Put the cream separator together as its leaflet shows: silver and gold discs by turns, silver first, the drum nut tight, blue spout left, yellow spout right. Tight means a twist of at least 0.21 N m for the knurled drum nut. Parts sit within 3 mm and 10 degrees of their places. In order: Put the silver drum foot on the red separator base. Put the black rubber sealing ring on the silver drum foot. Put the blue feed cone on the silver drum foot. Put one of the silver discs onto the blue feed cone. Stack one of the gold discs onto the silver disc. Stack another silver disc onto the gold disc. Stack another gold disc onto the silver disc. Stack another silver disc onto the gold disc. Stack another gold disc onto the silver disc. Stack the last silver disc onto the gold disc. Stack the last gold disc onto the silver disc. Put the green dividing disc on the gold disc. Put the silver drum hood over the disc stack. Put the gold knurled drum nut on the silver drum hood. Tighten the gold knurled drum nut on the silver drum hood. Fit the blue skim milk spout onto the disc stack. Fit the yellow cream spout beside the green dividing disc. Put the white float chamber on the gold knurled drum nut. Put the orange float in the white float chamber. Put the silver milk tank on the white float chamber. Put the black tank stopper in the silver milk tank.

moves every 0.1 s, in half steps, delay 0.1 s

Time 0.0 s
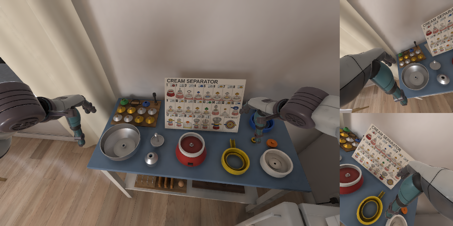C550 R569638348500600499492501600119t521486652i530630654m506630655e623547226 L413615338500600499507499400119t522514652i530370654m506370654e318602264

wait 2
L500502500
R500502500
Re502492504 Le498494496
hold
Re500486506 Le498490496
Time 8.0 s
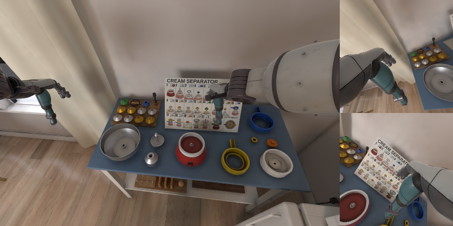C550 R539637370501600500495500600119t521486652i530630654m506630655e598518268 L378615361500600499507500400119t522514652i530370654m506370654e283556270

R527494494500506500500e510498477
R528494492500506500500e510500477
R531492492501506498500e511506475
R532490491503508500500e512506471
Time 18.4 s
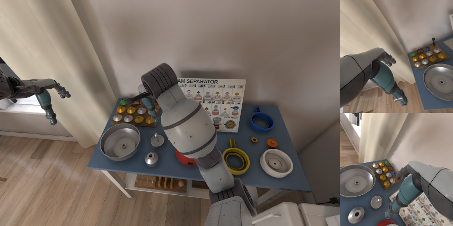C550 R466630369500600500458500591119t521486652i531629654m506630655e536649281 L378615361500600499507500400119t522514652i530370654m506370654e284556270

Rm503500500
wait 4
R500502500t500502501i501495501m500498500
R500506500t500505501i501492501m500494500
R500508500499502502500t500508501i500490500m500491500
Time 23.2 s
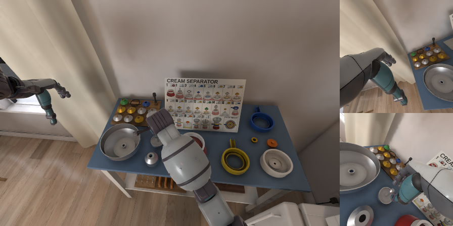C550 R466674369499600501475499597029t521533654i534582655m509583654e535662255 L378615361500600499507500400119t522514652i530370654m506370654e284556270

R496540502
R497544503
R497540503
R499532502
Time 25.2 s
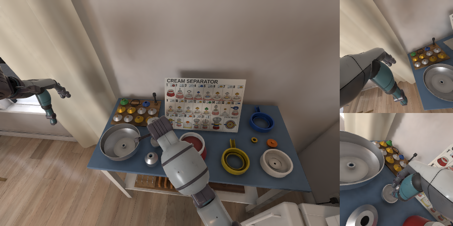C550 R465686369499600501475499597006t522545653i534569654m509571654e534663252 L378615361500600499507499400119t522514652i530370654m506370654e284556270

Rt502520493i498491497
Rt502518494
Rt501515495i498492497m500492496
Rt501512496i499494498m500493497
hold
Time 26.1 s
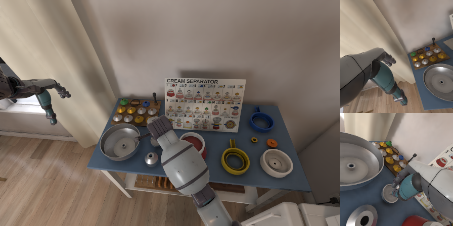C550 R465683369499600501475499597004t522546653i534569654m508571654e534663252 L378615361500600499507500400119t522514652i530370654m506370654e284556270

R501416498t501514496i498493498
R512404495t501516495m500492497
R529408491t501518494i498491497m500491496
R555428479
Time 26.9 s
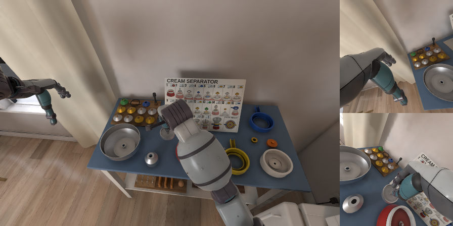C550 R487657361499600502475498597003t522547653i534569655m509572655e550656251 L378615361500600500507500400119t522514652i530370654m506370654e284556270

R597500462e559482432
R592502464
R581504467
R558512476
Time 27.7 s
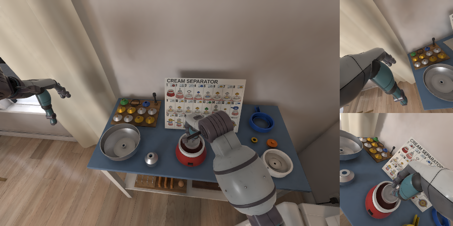C550 R511661352499600501475499597003t522547653i534569655m509572655e564651232 L378615361500600499507500400119t522514652i530370654m506370654e283556270

hold
hold
hold
hold
hold
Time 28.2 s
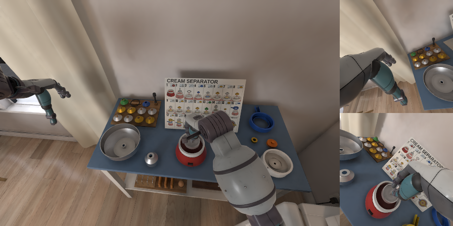C550 R511661352499600501475499597003t522547653i534569655m509572655e564651232 L378615361500600499507500400119t522514652i530370654m506370654e284556270

R500500497503500503500
R501502493506500502500
R501506493
R500508497
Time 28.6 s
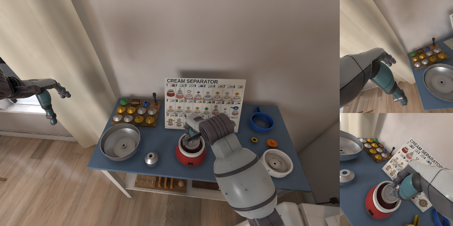C550 R511661351498600503475496597003t522547653i534569655m509572655e564651230 L378615361500600499507499400119t522514652i530370654m506370654e284556270

R500510500i497490496
R500510500
R500510500
R500510500
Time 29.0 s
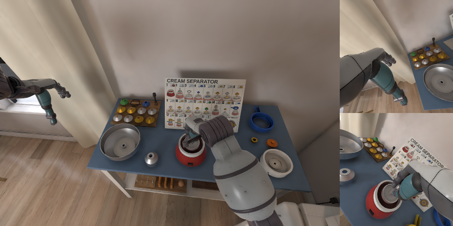C550 R511664351498600503475496597003t521546653i534569655m509572655e564652228 L378615361500600499507499400119t522514652i530370654m506370654e284556270

R500510500
R501498498
hold
hold
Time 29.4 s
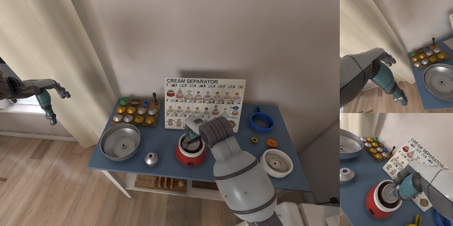C550 R511664351498600504475496597003t521546653i533568654m509572655e564652228 L378615361500600499507499400119t522514652i530370654m506370654e284556270

hold
hold
hold
R500500500500496500500
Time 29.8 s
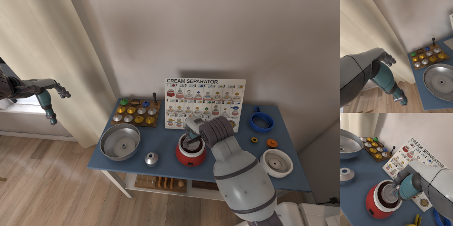C550 R511664351498600504475496597003t521546653i533568654m509572655e564652228 L378615361500600499507500400119t522514652i530370654m506370654e284556270

R500504500500490500500
R500506500499484502500
R502506501499482502500
R502506501500482500500
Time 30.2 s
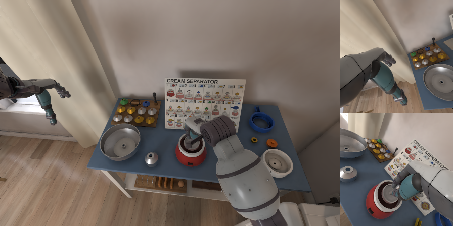C550 R511664351498600503465496594003t521546653i533568654m509572655e567649229 L378615361500600500507500400119t522514652i530370654m506370654e284556270

R503506500500482500500
R501506498499480502500
R502506501499480502500
R502502501500484500500
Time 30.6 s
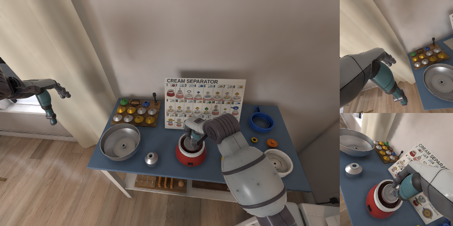C550 R511665351497600503452496588003t521546653i533568654m509572655e572646230 L378615361500600499507499400119t522514652i530370654m506370654e284556270

R500498500500490500500
R500500500500492500500
R500504500500494500500
R500506500500494500500
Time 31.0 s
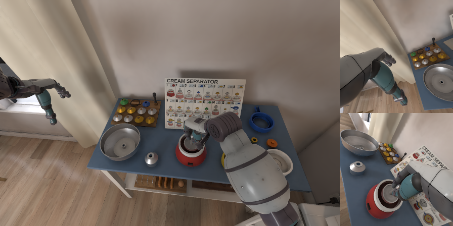C550 R511665351497600503446496584003t521546653i533568654m509572655e573644230 L378615361500600500507500400119t522514652i530370654m506370654e284556270

R502506501499494502500
R502506501499492502500
R500506500500486500500
R500504500500482500500
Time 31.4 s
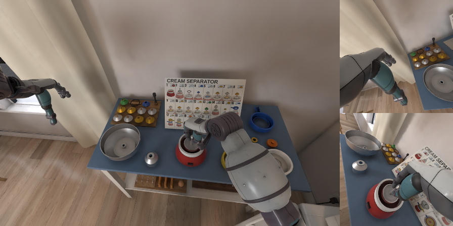C550 R511667351497600502442496581003t521546653i533568654m509572655e574643231 L378615361500600499507500400119t522514652i530370654m506370654e284556270

R502506501500482500500
R502506501500482500500
R500500500500500500500
hold
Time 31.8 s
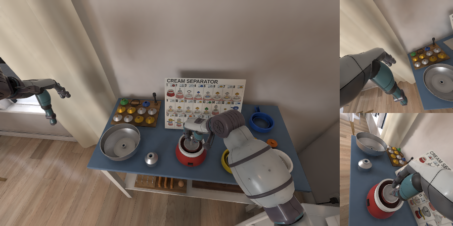C550 R511667351497600502434496575003t521546653i533569654m509572654e577640233 L378615361500600499507499400119t522514652i530370654m506370654e284556270

hold
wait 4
Li501500500m501500500
Li503500500m502500500
Li503500500m503500500
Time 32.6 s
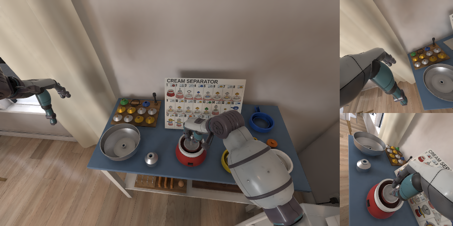C550 R511667351497600502435496576003t521546653i533569654m509572654e576641232 L378615361500600500507500400119t522514652i531371654m506370654e284556270

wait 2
Rt500517494
hold
Rt500516494i498491496m500492496 Li501503501m500501500
Rt500507498i499496499m500496499 L506506508500498500500t500496501i501507501m500504500
Rt501500500i500501500m499500500 L511516520500496500500t500493501i500510501m500508500
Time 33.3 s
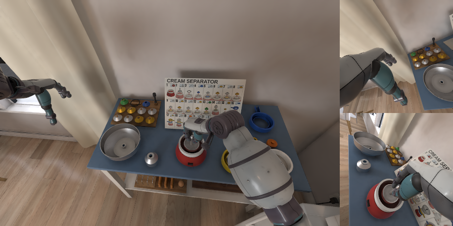C550 R511667351497600502435496576004t521546653i533568654m509572654e576641232 L378615361500600499507500400119t522514652i533371654m509370654e284556270

Rt500499500m500501500 L522534538500492500500t500490501i500510500m500510500
R502500501i500501500 L532548554500490500500t500490500i500509499m500510500
Rt500499500m500501500 L540558567502488501500t500490500i500510500m500510500
Rt500498500i500502500m500502500 L543562572502486501500t500490500i500505500m500510500e559526572
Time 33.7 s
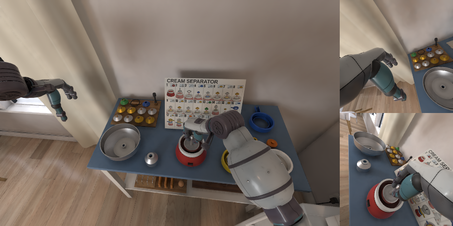C550 R511667351497600502435496576007t521544653i534571655m509573655e577641232 L383623371500600499514499401096t522501653i534387654m509383654e292561283

Rt500494500i500507500m500506500 L545564573502484501500t500494500i500505500m500505500e563526574
R500498500t500491499i500510499m500510499 L545562573503484500500t500495500i500504500m500505500e566530568
Ri499510500m500507500 L545566571503484500500t500499500i500501500m500501500e567538563
Rt500496500i500505500m500502500 L543562575503484500500t500491500i500503500m500505500e572536560
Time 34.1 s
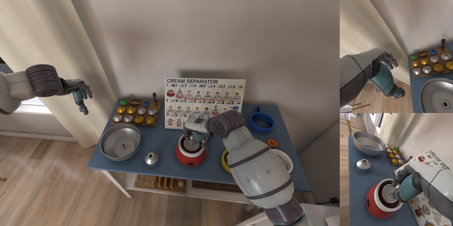C550 R511667351497600502435496576023t521537653i534579654m509581654e577641233 L392637387500600499525499403081t522493653i533393655m509391654e306567298

R500492500i500501500 L545564573503486500500t500498500i500501500m500502500e575538557
R500478500 L545562573504486501500t500496500i500503500m500502500e579538553
R504462501 L545564573504484501500t500502500i501500500e581540550
R510450504500502500500 L545564573503484500500i500499500e587538546
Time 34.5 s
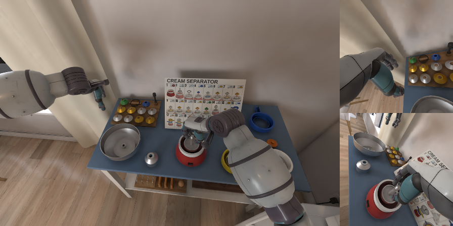C550 R511664352497600502435496576027t521535653i534582654m509581654e577640233 L400649401499600499534499406074t522489653i533395655m509394654e318573307

R532460509499510502500 L545564573503486500500i500499500e591540542
R561476518500520500500 L543562575504486501500e595538537
R581492523498526499500 L543564572504484501500e602540536
R591496526497528497500 L546564572504484501500e607540532
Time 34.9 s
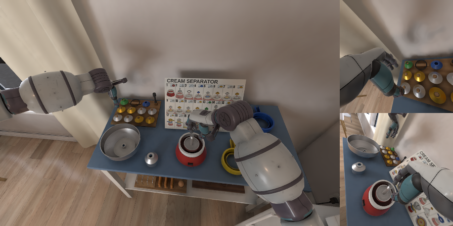C550 R520656355498600502443497582027t521535653i534582654m509581654e580636234 L410665419499600500546500411076t522490653i534394655m509394654e343583319

R594498529497528497500 L545562573504484501500e615538529
R594502529498528499500 L543564575503486500500e626540522
R588500527500528497500 L540560570504486501500e631536514
R579498521500524497500 L537556561504486501500
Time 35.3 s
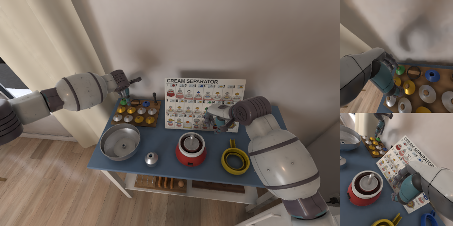C550 R540656361498600500462499592027t521535653i534582654m509581654e582634234 L420678435500600499556500417076t522490653i534394655m509394654e370591325

R565498517500520497500 L529550546504490501500
R546498514500516497500 L516542527504494501500
R526500510 L505528512
hold
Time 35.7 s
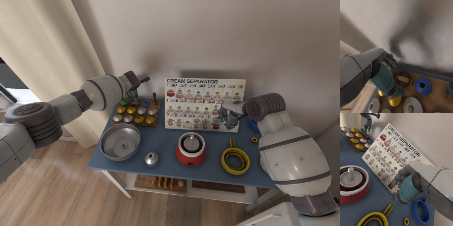C550 R552656365499600500474500597027t521535653i534582654m509581654e583633234 L425687443499600500561500420076t522490653i534394655m509394654e388596325

R500498500
L499500502
R501500498500502500500 L500502500
R500502500
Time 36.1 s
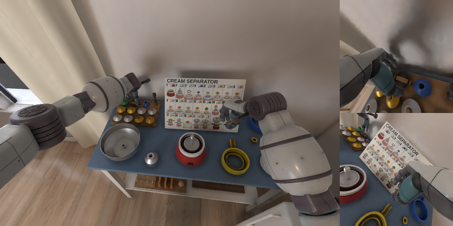C550 R553656365500600500475500597027t521535653i534582654m509581654e584633234 L425689444499600501561502421076t522490653i534394655m509394654e390596325

hold
hold
hold
hold
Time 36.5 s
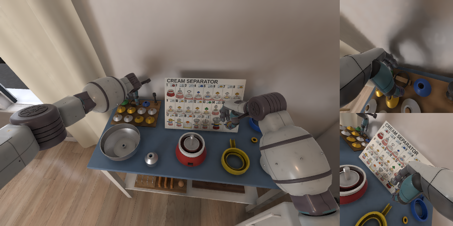C550 R553656365500600500476500597027t521535653i534582654m509581654e583633234 L425689444499600501561502421076t522490653i534394655m509394654e390597325

hold
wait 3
Le501512496
Le502522491
Le502524491
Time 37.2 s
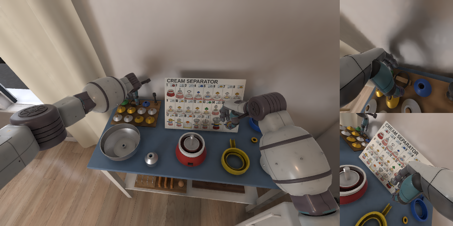C550 R553656365500600500476500597027t521535653i534582654m509581654e583633234 L425689444499600501561502421076t522490653i534394655m509394654e390599324

L500502500e502524491
L500502500e504524490
Le505520491
hold
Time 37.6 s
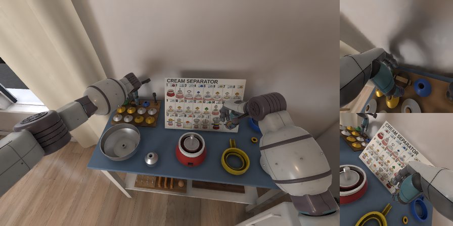C550 R553656365500600500476500597027t521535653i534582654m509581654e583633234 L425689444499600501561502421076t522490653i534394655m509394654e391603322

hold
hold
hold
hold
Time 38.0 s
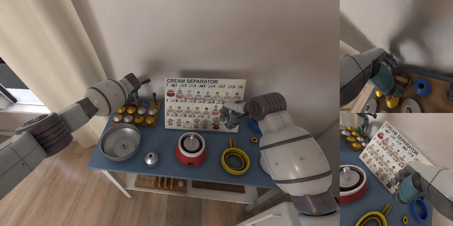C550 R553656365500600500476500597027t521535653i534582654m509581654e583633234 L425689444499600502561502421076t522490653i534394655m509394654e391604322

L503512500
L507524501e528496501
L507530501e534496500
L503524503e531500498
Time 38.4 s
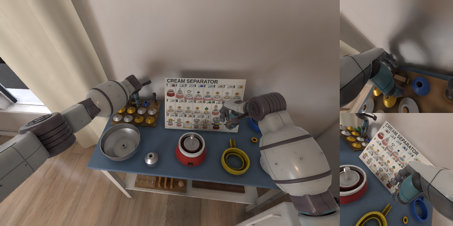C550 R553656365500600500476500597027t521535653i534582654m509581654e583633234 L426693444499600501561502421076t522490653i534394655m509394654e394604321

L501518498e521504497
L501508498500500500500e506502500
hold
hold
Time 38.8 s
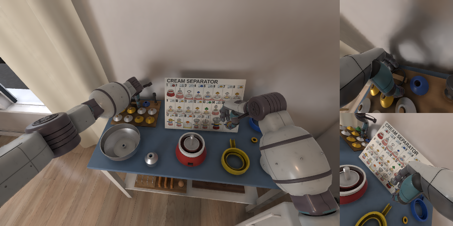C550 R553656365500600500475500597027t521535653i534582654m509581654e583633234 L426696444499600501561502421076t522490653i534394655m509394654e399603321

hold
hold
R500500500
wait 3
L499504502
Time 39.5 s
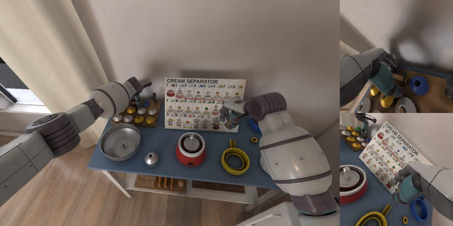C550 R553656365500600500476500597027t521535653i534582654m509581654e583633234 L426696444499600501561502421076t522490653i534394655m509394654e399604321

L499506502
L500506500
L500506500
L500506500
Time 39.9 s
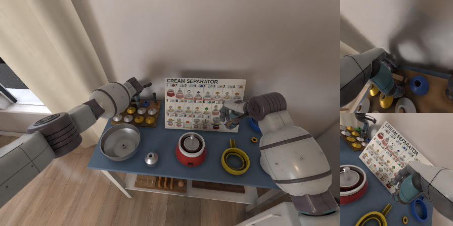C550 R553656365500600500476500597027t521535653i534582654m509581654e583633234 L426696444499600501561502421076t522490653i534394655m509394654e400604321

L500500500
Lt499499500
hold
hold
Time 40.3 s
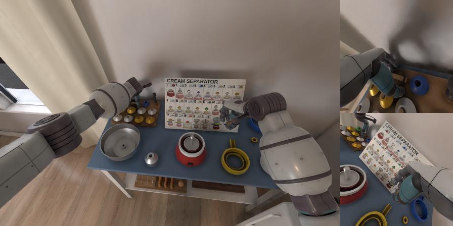C550 R553656365500600500476500597027t521535653i534582654m509581654e583633234 L426696444499600501561501421076t521490653i534394655m509394654e400604321

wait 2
Lt500498500i500502500m500502500
Lt500495500i500505500m500505500
Li500505500
Lt500495500i500505500m500505500
Lt501500500i500501500m500501500
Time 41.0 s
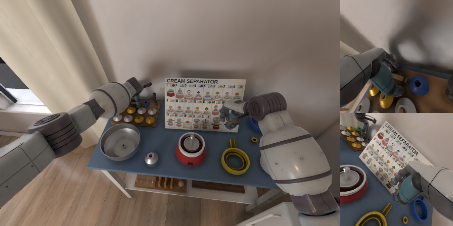C550 R553656365500600500476500597027t521535653i534582654m509581654e583633234 L426696444499600501561502421066t521486653i534400655m509399655e400604321

Lt500499500m500501500
Li500501500
Li500501500
Lt500499500
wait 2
L501484498
L505468497
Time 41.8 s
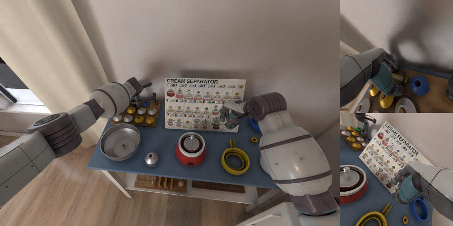C550 R553656365500600500476500597027t521535653i534582654m509581654e583633234 L426695444499600501561502421065t521485653i534400655m509400655e398604321

L516456485500504500500t500499500m500501500
L532456467500508500500
L546458447500512500500i500501500
L559462432498514499500
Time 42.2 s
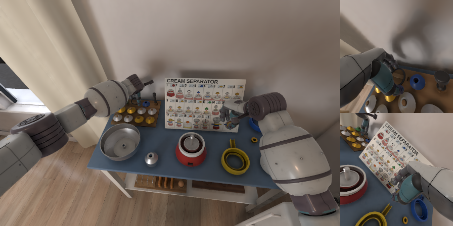C550 R553656365500600500475500597027t521535653i534582654m509581654e583633234 L432686438499600503557503418064t521485653i534400655m509400655e384604321

L566464427497514500500e452500498
L569464427497514500500t500498500e466496500
L569462427497516500500e474496499
L567466426496516499500e483500498
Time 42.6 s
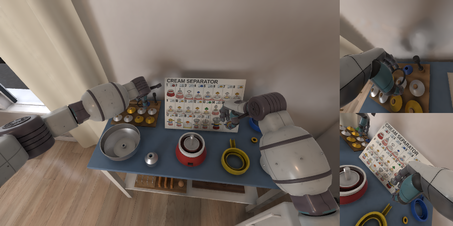C550 R553656365500600500475500597027t521535653i534582654m509581654e583633234 L445679424499600503549503413064t521484653i534401655m509400655e376604321

L566466427496514499500i500501500e490500499
L569466427497514500500e497498500
L569464427497516500500m500501500e502496501
L569462427497516500500e506496502
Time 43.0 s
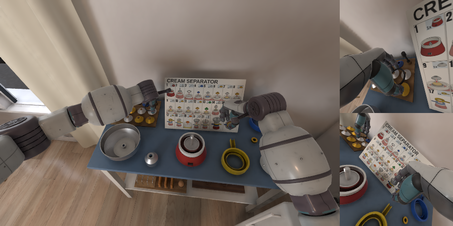C550 R553656365500600500475500597027t521535653i534582654m509581654e583633234 L461670407499600502537502407063t521484653i534401655m509401655e373604320

L567464426497514500500i500501500e510496504
L569466427497514500500e516496503
L570464429497516500500e520494504
L569464427497516500500e523494504
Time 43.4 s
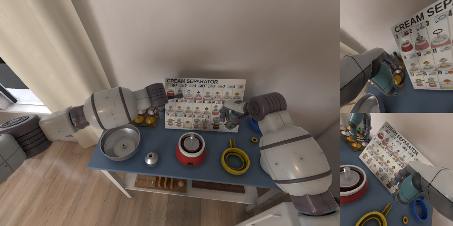C550 R553656365500600500475500597027t521535653i534582654m509581654e583633234 L476662391500600502527502404062t521484653i534402655m509401655e376603321

L567464426499516502500e526494504
L569462427500514500500e530492505
L569464427498514499500t500499500e536492505
L566466427497514500500e539494504
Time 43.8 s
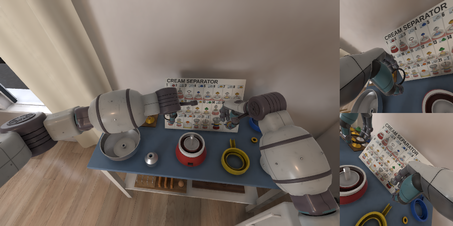C550 R553656365500600500476500597027t521535653i534582654m509581654e583633234 L491654375500600502516502401062t521484653i534402655m509401655e382602322

L567462429499516502500i500501500e541492504
L566468427499516502500e544492504
L567484426498518499500e545498500
L565508429498516499500m500501500e542510494
